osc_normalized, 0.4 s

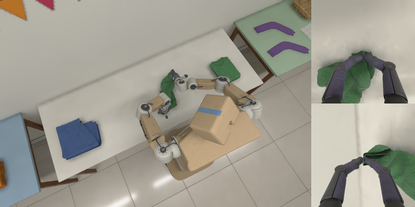R 589 -73 170, 81 -8 -58, -57 6 -82, 0, tips 0 -7 147, 0 8 148. L 350 111 15, 1 0 -100, 16 99 0, 0, tips 0 10 144, 0 -7 144. Base. Camera -28 331 1512, 30 -12 -94, -43 -90 -2

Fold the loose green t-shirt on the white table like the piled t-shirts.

[0.000, 0.000, 0.000, 0.000, 0.000, 0.000, 1.00, 0.000, 0.000, 0.000, 0.000, 0.000, 0.000, 0.011, 0.010, 0.175, 0.000, 0.000, 0.000, 1.00, 0.000, 0.000, 0.000, 0.000, 0.000, 0.000, 0.000, 0.000, 0.000]
